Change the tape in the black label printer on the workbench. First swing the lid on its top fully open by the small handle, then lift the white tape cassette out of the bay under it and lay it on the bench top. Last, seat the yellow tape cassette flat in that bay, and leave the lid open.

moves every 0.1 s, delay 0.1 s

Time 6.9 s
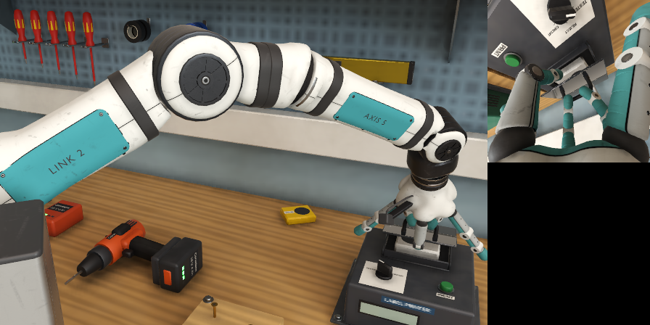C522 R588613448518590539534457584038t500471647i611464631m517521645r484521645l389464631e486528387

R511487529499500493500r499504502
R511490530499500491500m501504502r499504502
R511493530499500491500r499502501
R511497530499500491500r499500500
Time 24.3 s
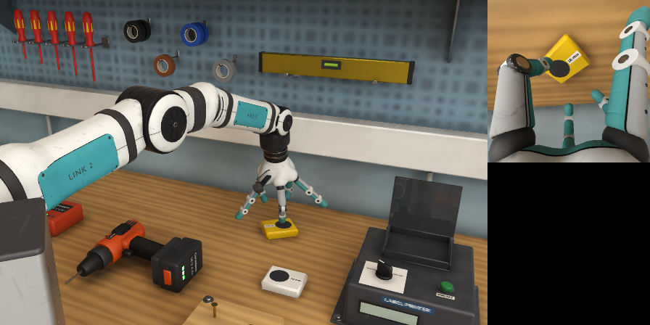C522 R523642522508599515483486598087t500449647i608465633m530541647r470542647l387463629e463555430

R498500496499497499500
hold
hold
hold
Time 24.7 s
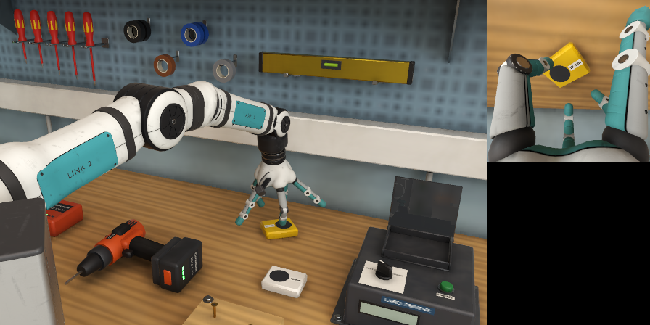C522 R523642521508599514478489597087t500449647i608465633m530541647r470542647l387463629e463554430

hold
hold
R500498498
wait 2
R500499499
hold
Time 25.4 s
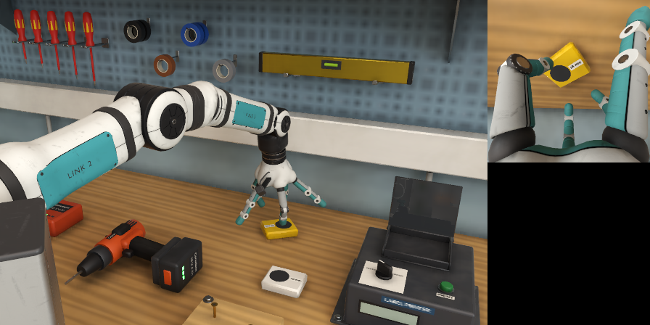C522 R523642521508599514478489597087t500449647i608465633m530541647r470542647l387463629e463554430

R499500498
R498506496
R497513495500499501500
R497517496
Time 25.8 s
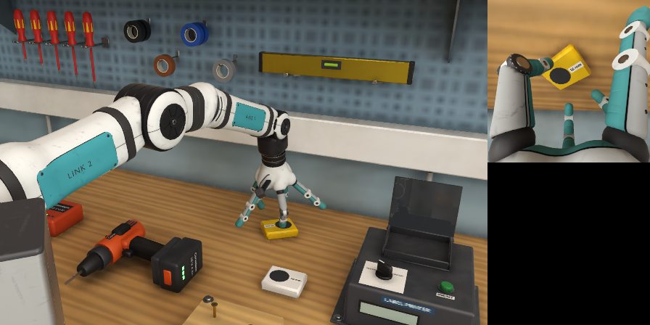C522 R522645520508599514478489597087t500449647i608465633m530541647r470542647l387463629e463554430

R498519496
R498516497
R499511498
R499505499
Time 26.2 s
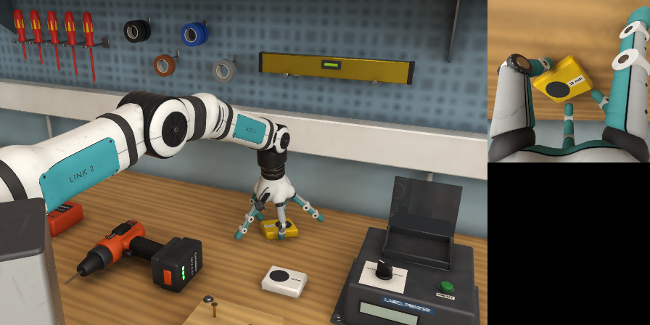C522 R522652519507599513477489597087t500449647i608465633m530541647r470542647l387463629e463557430

hold
hold
Rt500502500i505499496m499499500r501498500
Rt500505500m497496500r503495500
Rt500505500m495493500
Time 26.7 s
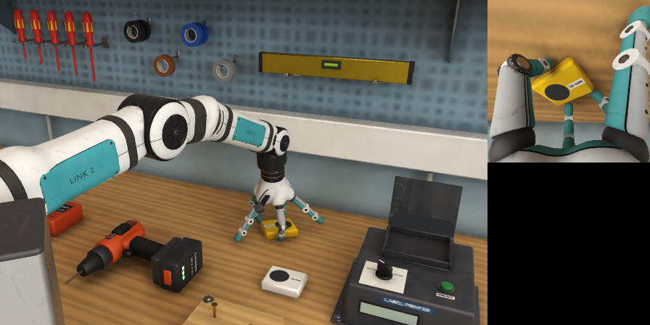C522 R522654519507599513477489597084t500450647i610465632m529541647r471540647l387463629e463558430

Rt500505500i503499497m497496500r503496500
Rt500505500m497496500r503496500
Rt500501500m500499500r501499500
Rt500512496i500500499m493490497r506491497l502501501
Rt500524491i498500502m487482493r513482493l504502504
R499497498t500533486i495501504m482475489r517476489l506502505
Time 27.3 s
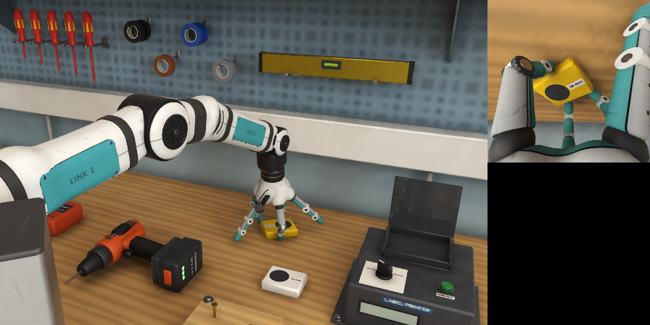C522 R522654519507599513477489597074t500454647i610465632m526536647r474537647l389464630e463558430

R499490498i494502505l506502505
R500482499t500532487i494502505m486475490r512477491l506502505
R500475499t500531488i494502505m490475491r508479493l506502505
R499472498t500529489m495477493r505479494l506502504
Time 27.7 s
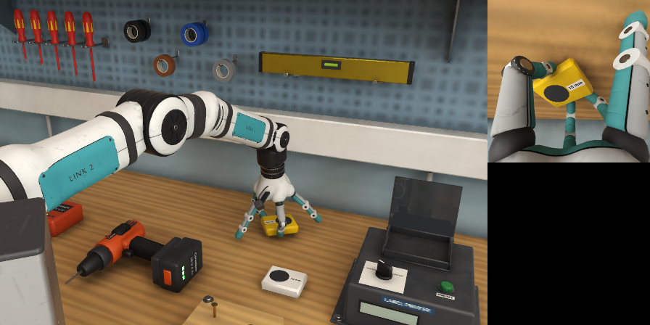C522 R522649519507599514477488597067t500455646i604466637m519535645r480535645l395466636e463554430

R499476498t500528489m497477493r503479494l506502504
R499482499t500527490m498477493r502480494l506502504
R499490499t500526491m498478494r501480495l507502504
Rm499478494r500480495
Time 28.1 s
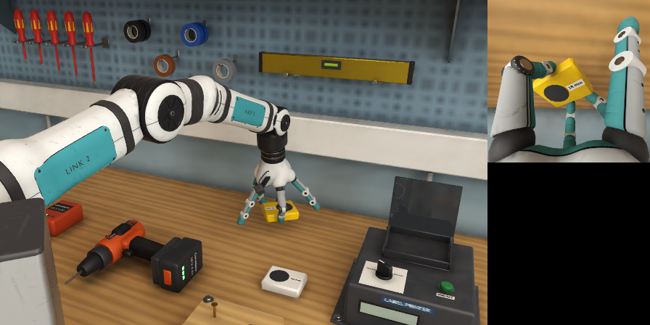C522 R522640519507599514477488597068t500455646i600467640m520535646r480535645l402468641e462550429

Rt500526491m500478494r499480495
Rt500526491m501478494l504501502
R500497497t500525491m502479494r498481496
R504490490500503500500
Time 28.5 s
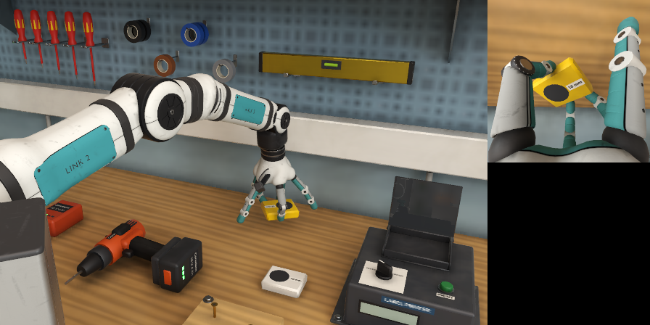C522 R522640519507599513477489597068t500454647i600467640m521534646r480534645l408470644e462549429

R508482481500506500500m503479494r496481496l502501501
R511473471501509499500
R514467464501512499500m503479495r495481496l502501501
R517464461501512500500
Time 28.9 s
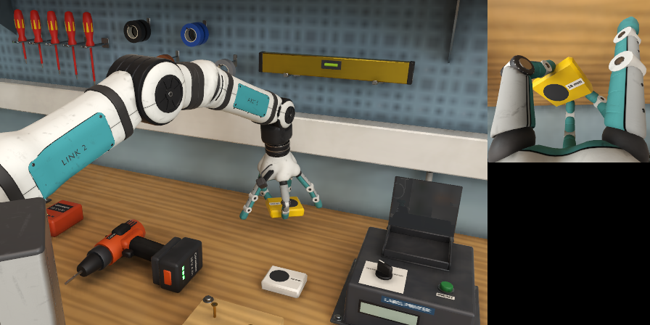C522 R526631510510599513488488598068t500453646i600467640m521533645r480533645l410471645e463534422

R519466461500512500500t500528490m504479494r494481495
R525470461500512499500
R531475462500512499500m505479494r493481495
R537482465500511500500
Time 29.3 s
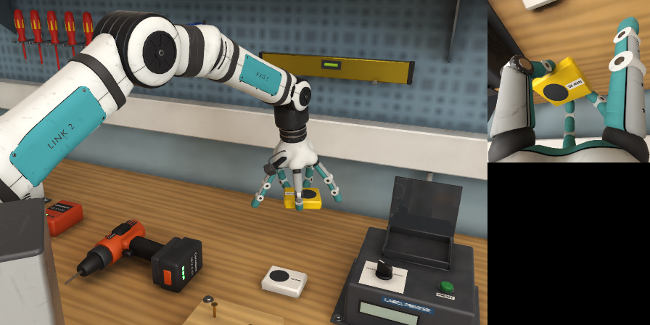C522 R535619495513598513504487599067t500453646i600467640m521533645r479533645l411471645e463524414

R542488468500509500500m507478495r492481496
R544492469500508499500
R544492470501509499500
R544492470501509499500m508478494r490481496
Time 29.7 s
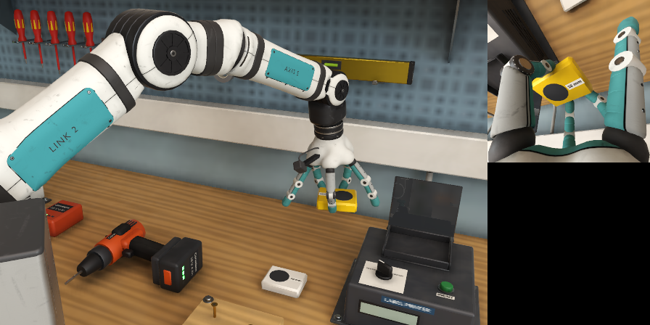C522 R556613479515598511520486597068t500453647i600467640m522533646r479533646l411471645e473526406

R545493470500508499500
R545494470500508499500
R543498472501508499500
R537508479500505499500t500530489m504479494r496479494
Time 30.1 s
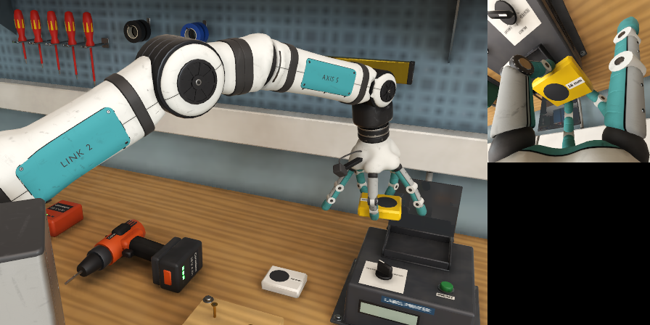C522 R574610467517598510531485594070t500453647i600467640m524532646r475533646l411471645e480534403

R529520487500502500500t500532488m502479494r498477493
R518526493500501500500t500533487m502478493r499476492
R509526496
R503521498499500500500r499477493
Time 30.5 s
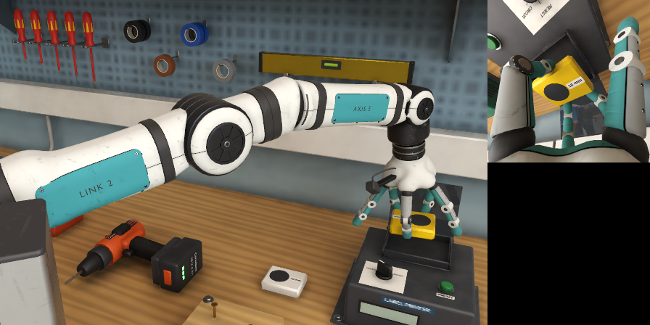C522 R587618461517598509536485592070t500453646i600467640m524532646r474533646l411471645e489554402

R500518499
R498514500
R498508500
R498503499
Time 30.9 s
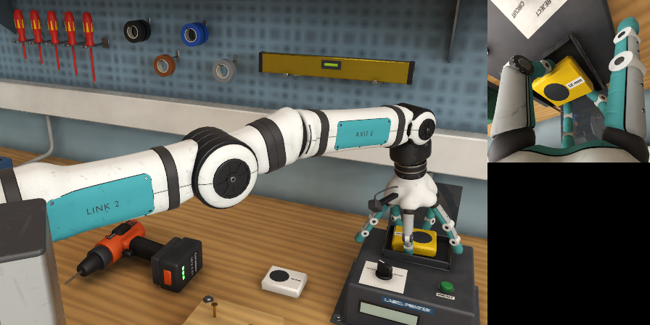C522 R588627460516598508536486592070t500453646i600467640m524532646r474533646l411471645e490564403

hold
hold
hold
R498499499
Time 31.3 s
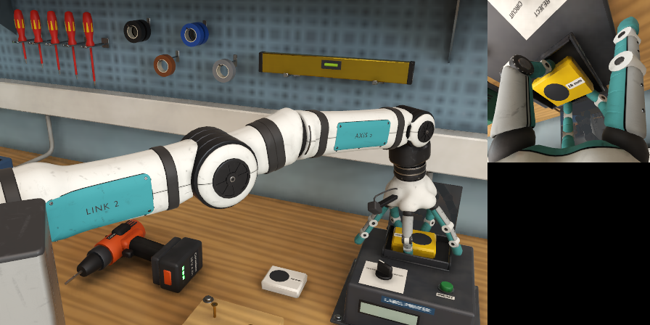C522 R588627460516598508536486592070t500453646i600467640m524532646r474533646l411471645e490565403

hold
hold
hold
R498499499
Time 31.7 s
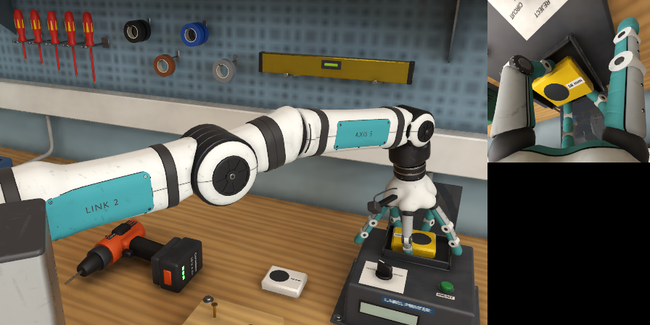C522 R588627460516598508536486592070t500453646i600467640m524532646r474533646l411471645e490564403

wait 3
Rt500524492m502484496r500483495
Rt500507498m501495499r500495499
Rt500499500m500501500r499500500
Rm501501500r499501500
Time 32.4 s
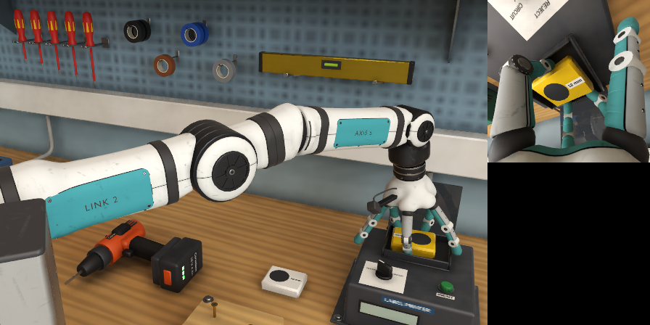C522 R588627460516598508536486592071t500451646i600467640m524532646r474533646l411471645e490562403

hold
Rt500499500m502500500r499500500
Rt500498500m502501500r498501500
Rt500497500m503500500
R499497498m503500500r497501500
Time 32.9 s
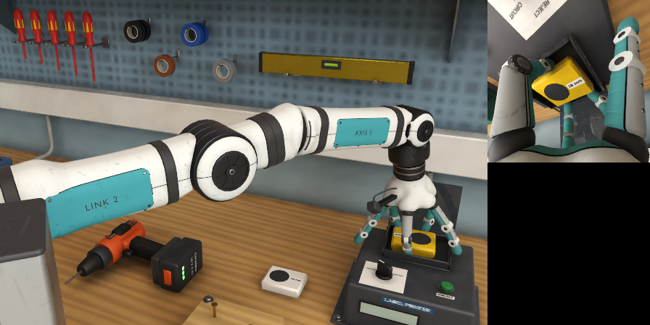C522 R588627461517598508536486592076t500451646i600467640m525534646r473536647l411471645e490562403

R499491499t500494500i503499497m505505500r496504500l493498496
R499481498501500499500t500493500i507498495m505507500r496506499l487496492
R497471494501500498500t500497500i510497492m503506501r498504500l487496492
R495462490501500498500t500501500i509497492r500502500l487496491
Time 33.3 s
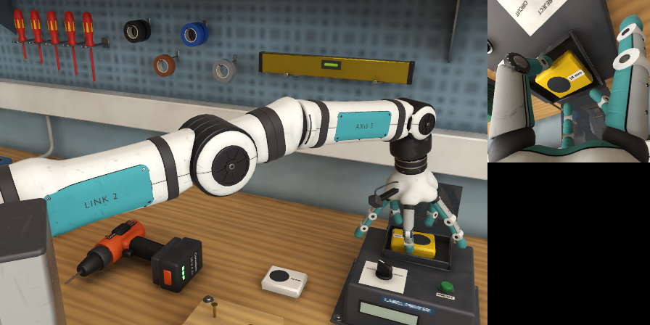C522 R588620460518598509536485592088t500445646i606466636m530540646r469541646l401468640e489553402

R493462482501500498500t500504500i506498494l489496492
R491465474501500499500i504499496r501500500l491497493
R490466470501500499500m499500500l493498495
R490467470l496499496
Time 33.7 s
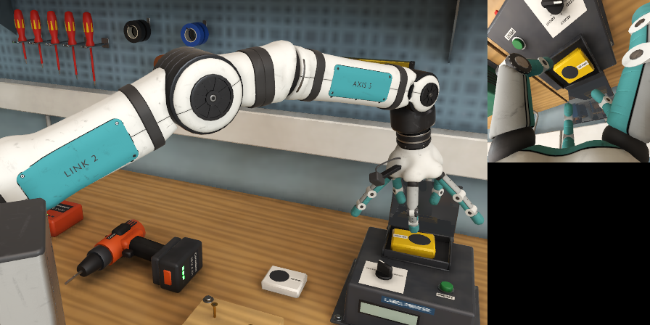C522 R586606451520597511536483592087t500448646i611464630m531541647r469541646l391465632e485535397

R491473476i501499499
R494481483500500500500l499499499
R497490491
R498496497
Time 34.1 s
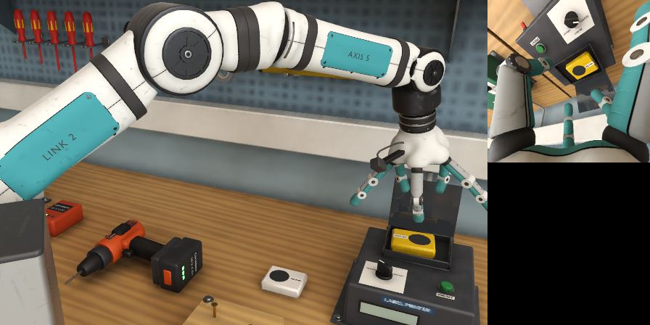C522 R583596442521597511535482592087t500448646i613463629m530541647r470541646l387463629e479521390

hold
hold
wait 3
R498499501
hold
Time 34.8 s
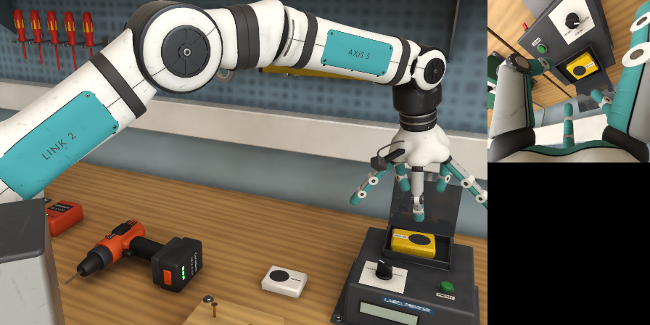C522 R583595442521597511536482592087t500448646i613463629m530541647r470541646l387463629e479520390

hold
hold
hold
hold
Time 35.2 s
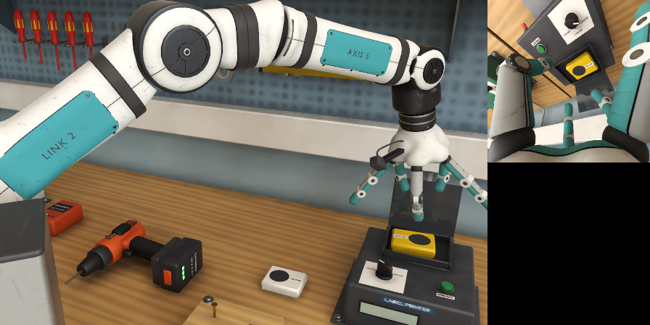C522 R583595442521597511536482592087t500448646i613463629m530541647r470541646l387463629e479520390

hold
hold
hold
hold
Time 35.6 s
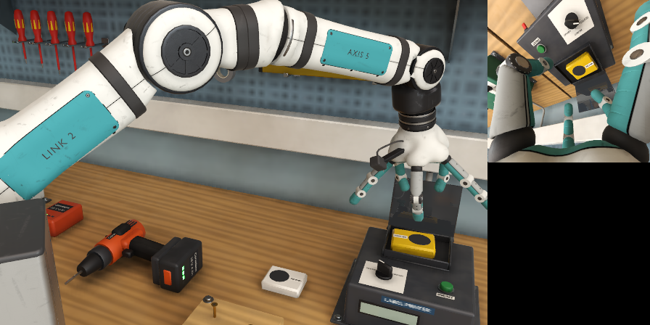C522 R583595442521597511536482592087t500448646i613463629m530541647r470541646l387463629e479520390

done
